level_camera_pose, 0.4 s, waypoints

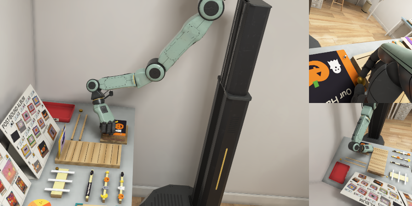R -129 1021 1574, 2 100 -2, 57 -3 -82, 7, tips 22 36 128, 24 73 130, 8 52 86, -13 49 77. Base. Camera 1071, 6 46 89, 99 -12 0
R468755643502600498557497418007t500500500i500500500m500500500r500500500 B500500500

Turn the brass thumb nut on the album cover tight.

R468755644500600497494497400000t501505499i501494498m500500494r500500496
